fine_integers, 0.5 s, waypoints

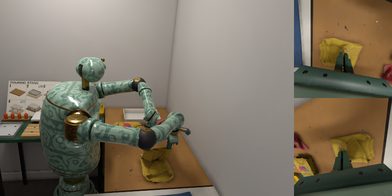R 554 -39 157, -3 27 -96, 9 -96 -27, 3. L 427 -52 154, -3 7 -100, -6 100 7, 4. Base. Camera 265 -1197 878, 11 93 -34, 99 -10 7
55434,-3859,15703,-28623,-1402,192,302,42748,-5153,15407,927,-31120,-1112,402,0,0,0

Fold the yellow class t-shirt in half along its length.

55673,-6606,12846,-28287,-1291,156,62,42816,-7840,12580,918,-31142,-1083,534,30,-15,2
